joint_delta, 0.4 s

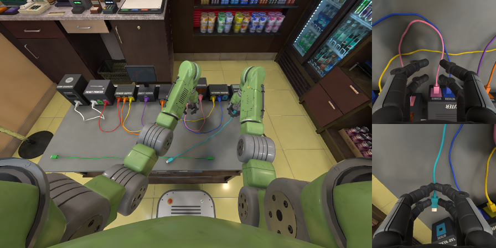R joints 9 5 69 33 128 137 60, 564 -278 57, -1 0 -100, 52 85 0, 0, tips 19 -4 147, 18 6 147, -18 13 146, -18 -12 145. L joints -23 25 46 38 126 141 60, 576 -16 68, -2 0 -100, -1 100 0, 21, tips 18 18 147, 18 -18 147, -18 -19 146, -18 19 147. Torso joints 659. Base. Head 0 58. Camera 103 -1 679, 53 0 -85, 0 -100 0

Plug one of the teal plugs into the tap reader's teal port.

R532624413427549425343500t500532477i500456465m500458471r500541471 L500500500500500500500501t500500500i500499500m500500500r500501500 B500500500 E499500
